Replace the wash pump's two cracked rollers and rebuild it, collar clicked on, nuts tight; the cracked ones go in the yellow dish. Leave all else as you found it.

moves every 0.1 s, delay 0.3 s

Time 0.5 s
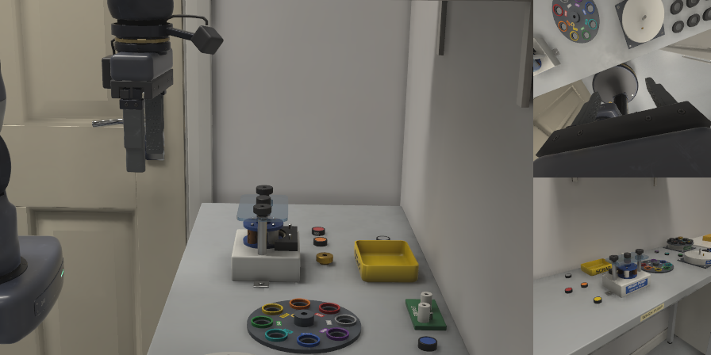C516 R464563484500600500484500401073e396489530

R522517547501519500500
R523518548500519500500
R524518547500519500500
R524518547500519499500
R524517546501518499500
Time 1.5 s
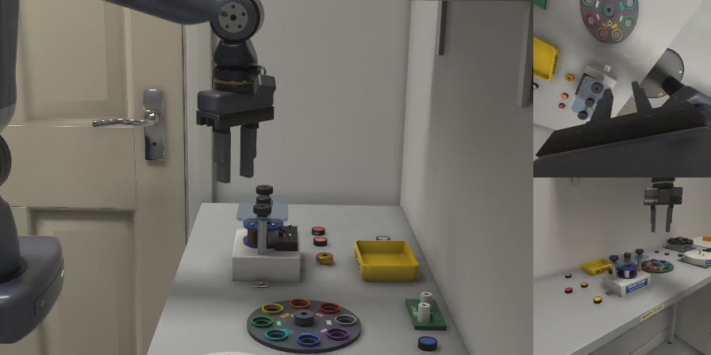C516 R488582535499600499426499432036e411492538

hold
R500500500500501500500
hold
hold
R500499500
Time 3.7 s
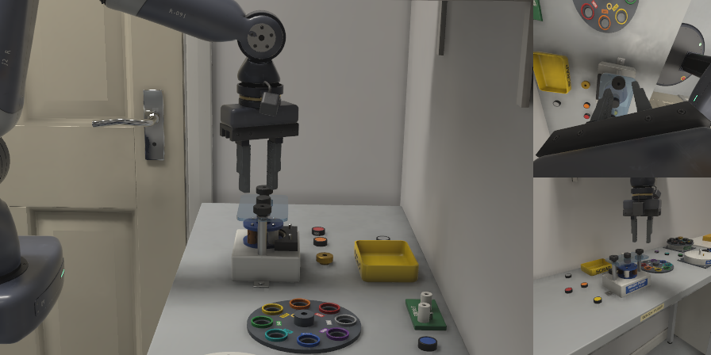C516 R495589543500600500408500461036e419495541

R499511499
R499506499
hold
hold
R499499500500500500484
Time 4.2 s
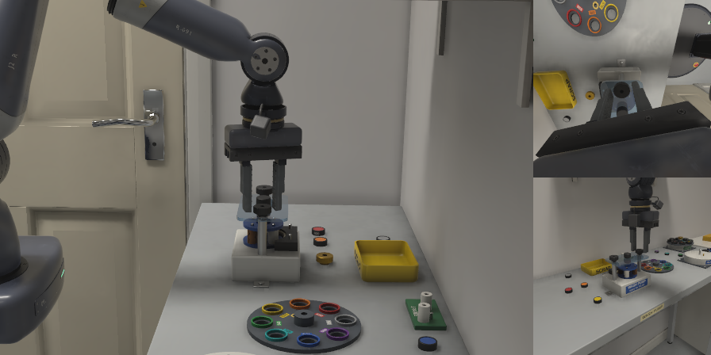C516 R495597544500600500403500475036e423497541

hold
hold
hold
hold
hold
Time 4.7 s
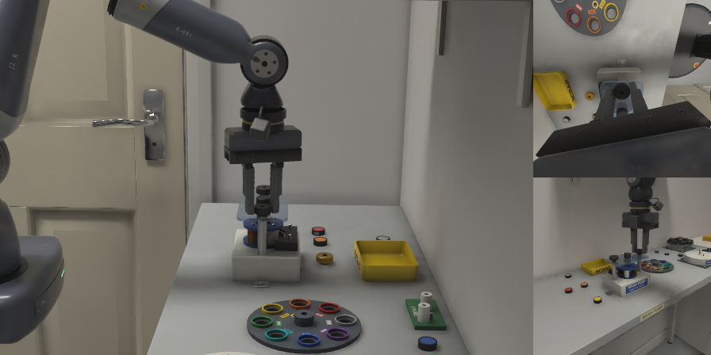C516 R496597544500600500403500475026e423497541

R499499499501479500493
R499499499501457500504
R500499499500447500500
R500499499500448500500
R500499500500447500500
R501499500500447500500
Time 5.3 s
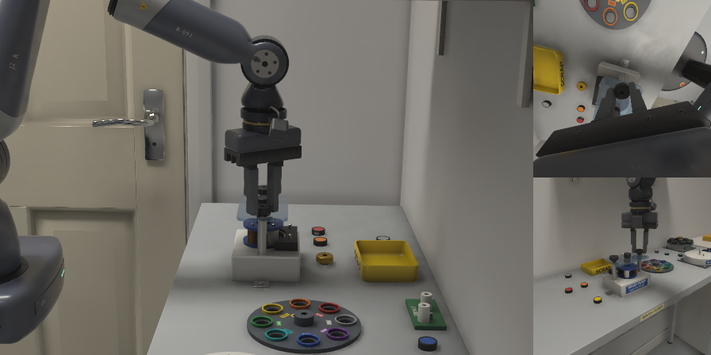C516 R496597544500600500427500432026e423497541

R501499500501448500500
R501499500501449500500
R501499499501448500500
R501499500501447500500
R501499500501448500500
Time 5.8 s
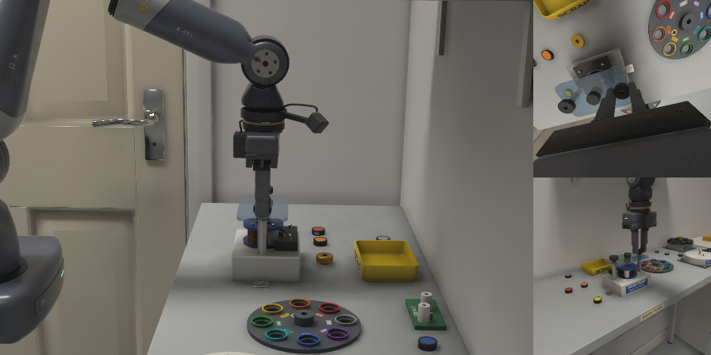C516 R496597544500600500515500401026e423497541

R501499500501448500500
R501499500501447500500
R501499500501448500500
R501499500501448500500
R501499500501448500500
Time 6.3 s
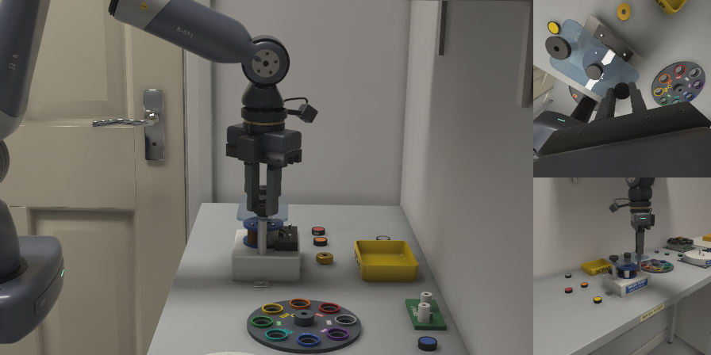C516 R496597544500600500590500457026e423497541

R501499500501447500500
R501499500501448500500
R501499500500448500500
R501499500500448500500
R501499500501448500500
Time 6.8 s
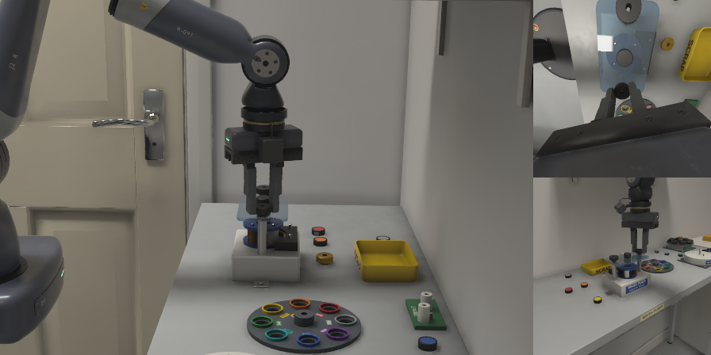C516 R496597544500600500591500542026e423497541

R501499500501451500500
R501499500500469500500
R501499500500489499500
hold
hold
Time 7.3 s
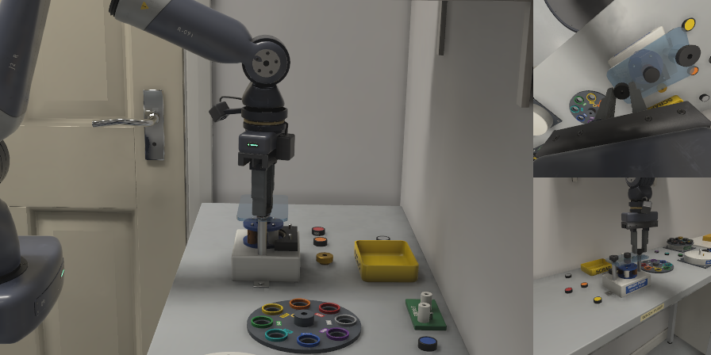C516 R496597544499600500523501597026e423497541

R500500500500500500500
hold
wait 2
R500499500500524499510
R500499500500547499507
R501499500500556500500
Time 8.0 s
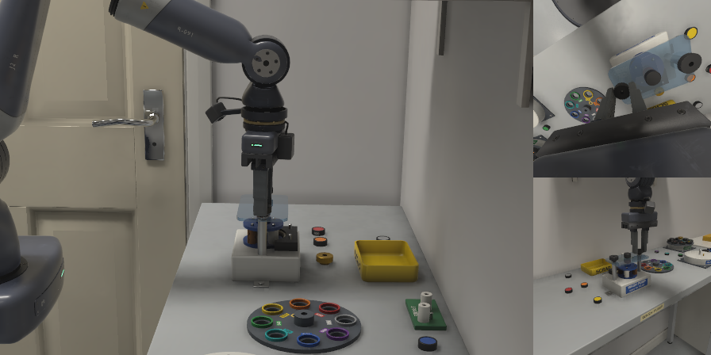C516 R496597544500600499518501598026e423497541

R500500499500557500500
R499500499500556500500
R498500499500556500500
R499499500499556500500
R499499500499556500500
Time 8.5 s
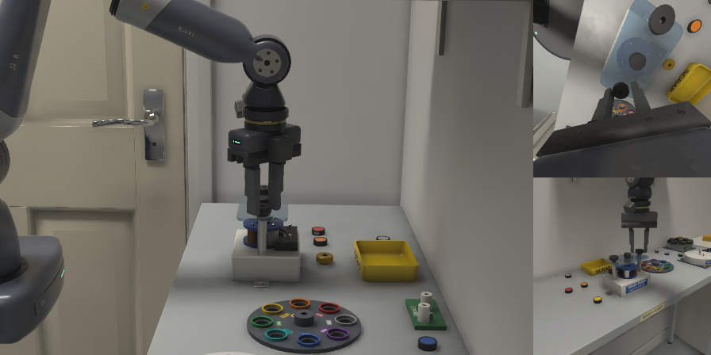C516 R496597544500600500586500551033e423497541

R500499500500556500500
R499500499500556500500
R499500499500556500500
R499500500500557500500
R500499500499557500500
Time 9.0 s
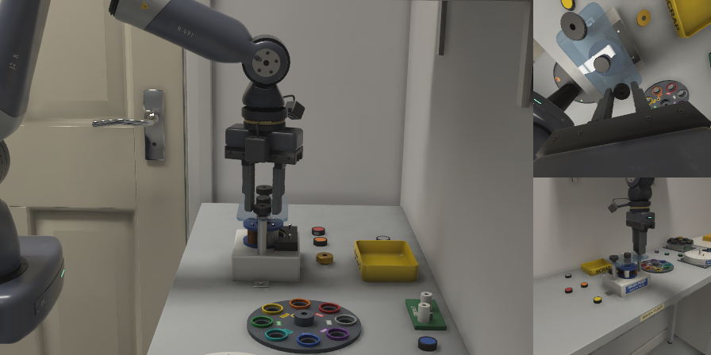C516 R496597544500600500592500461033e423497541

R500499500499556500500
R499500499500556500500
R499500499500556500500
R499499500500556500500
R499499500500556500500
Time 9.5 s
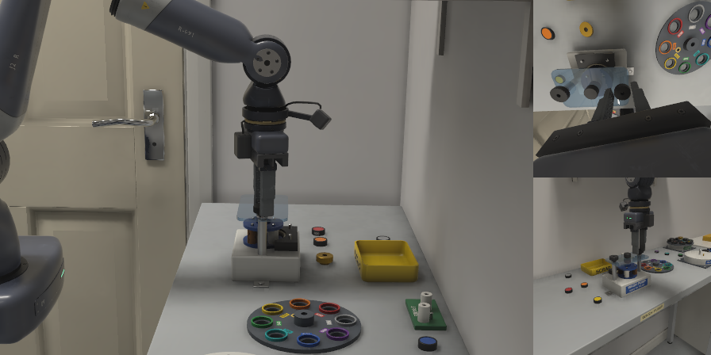C516 R496597544500600500501500400033e423497541

R499500499499556500500
R499500499499556500500
R500499500500557499500
R499499500500556499500
R499499500500556500500
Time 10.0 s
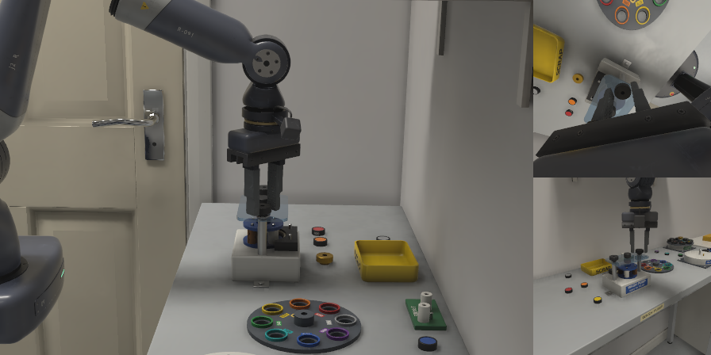C516 R496597544500600500421500439033e423497541

R500499500499556500500
R500500499499555500500
R499500499500556500500
R499500499500557500500
R499499500500552500500
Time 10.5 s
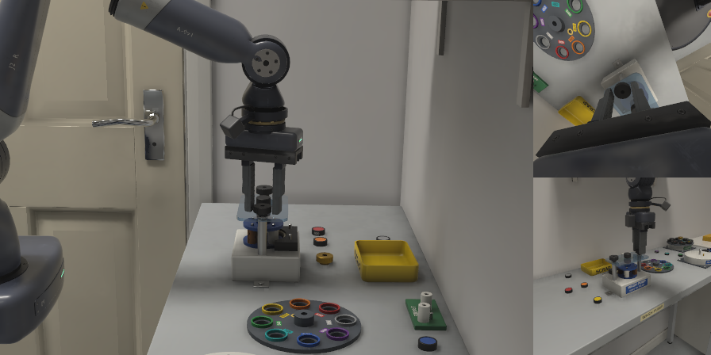C516 R496597544500600500408500538033e423497541

R499499500499533500500
R499499500499508500490
R500500500500479499500
R500500499501456500500
R500500499501445500500
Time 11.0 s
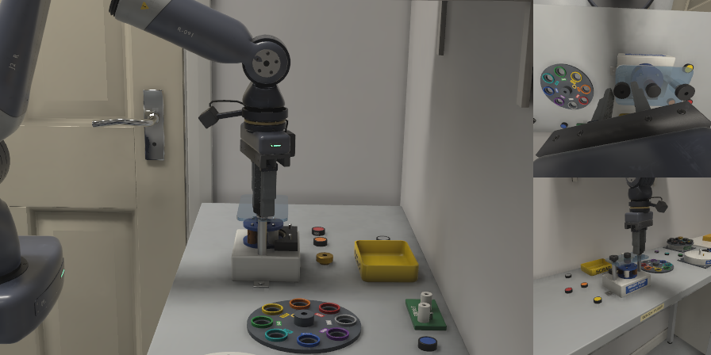C516 R496597544500600500474500597033e423497541

R500500499500444500500
R500500499500444500500
R500500499501444500500
R500500499501444500500
R500500499501444500500
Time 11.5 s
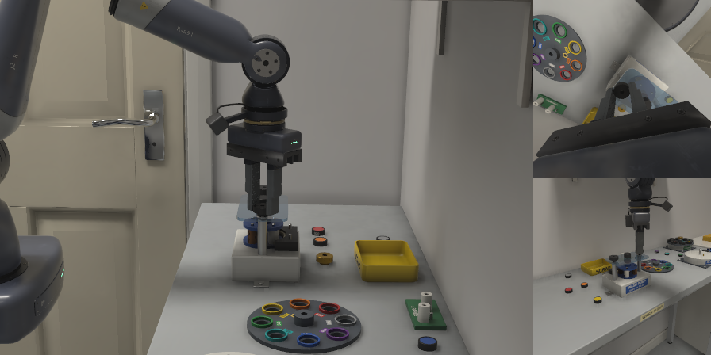C516 R496597544500600500416500554027e423497541

R501500499500443500500
R501500499500444500500
R501500499500443499500
R501500499501444499500
R501500499501443500500
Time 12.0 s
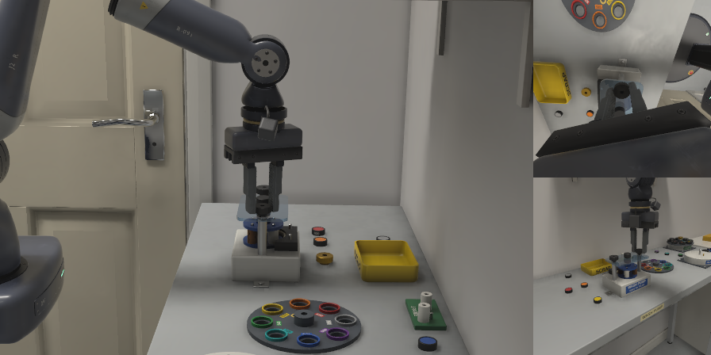C516 R496597544499600500417500445027e423497541

R502500499501443500500
R502500499501444499500
R502500499501444499500
R501500500500444499500
R501500500500444500500
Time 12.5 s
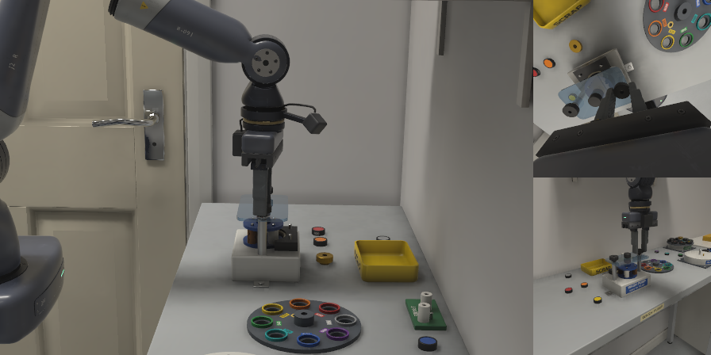C516 R495597544499600500506500400027e423497541

R501500500501444500500
R501500500501444500500
R501500500501443500500
R501500500501443500500
R501500500501444500500
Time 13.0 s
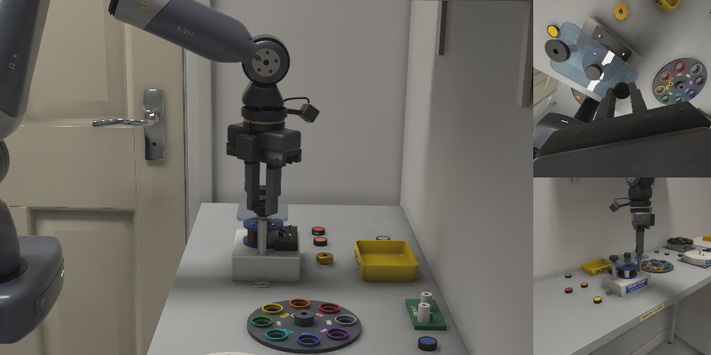C516 R496597543499600500583500445026e423497541

R501500500501444500500
R500500500501444500500
R500500500501444499500
R500500500501444499500
R500500500501448500500
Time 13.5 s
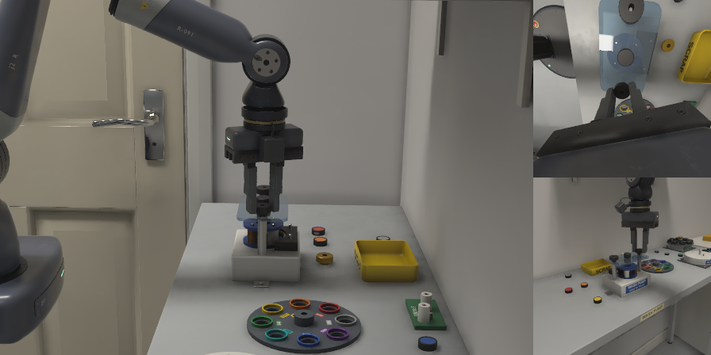C516 R496597544499600500584501554026e423497541

R500500500500467500500
hold
hold
hold
R500500500500523500510
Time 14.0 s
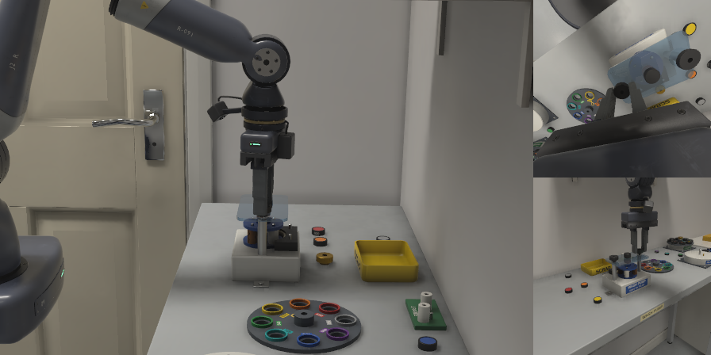C516 R496597544500600500519501598026e423497541

R500500500500546499506
R499500499500555499500
R499499499500556500500
R500499500500557500500
R500499500499556500500
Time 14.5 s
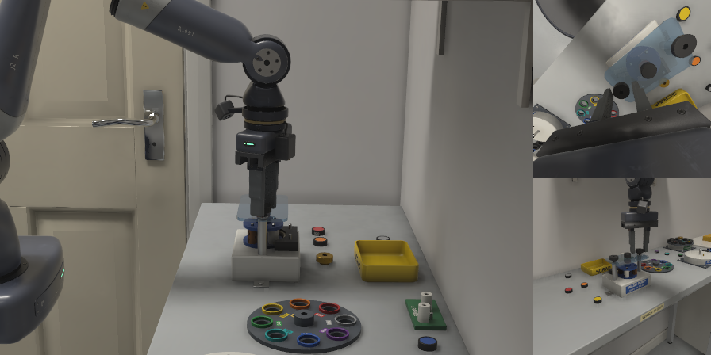C516 R496597544500600500558500582032e423497541

R499499500499556500500
R499500499500556500500
R499500499500557500500
R499500499500557500500
R499499500500556500500
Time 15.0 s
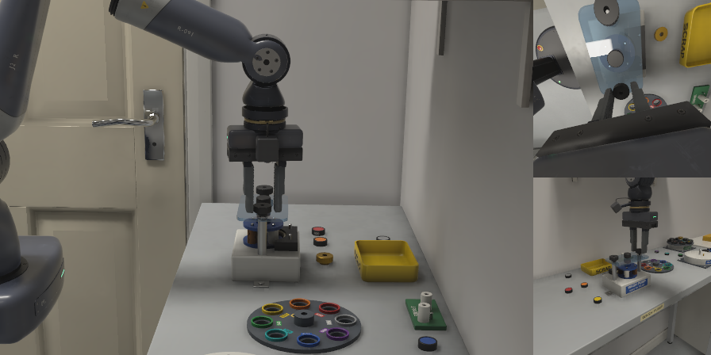C516 R496596544500600500600500502032e423497541

R499499500500555500500
R500499500499555500500
R500500499499557500500
R499500499500556500500
R499500499500556500500
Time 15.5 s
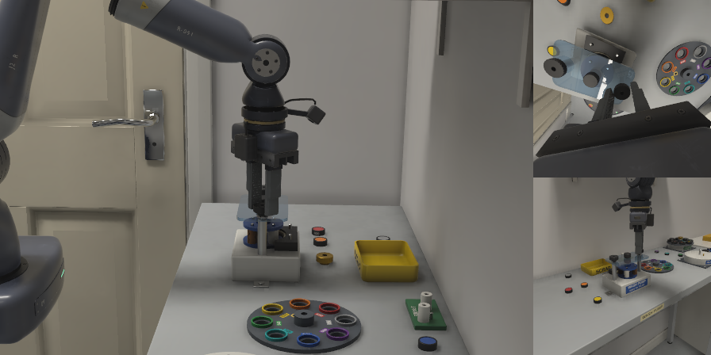C516 R496597544500600500543500410032e423497541

R499499500500556500500
R499499500500557500500
R499499500500556500500
R499500499499555500500
R499500499499555500500
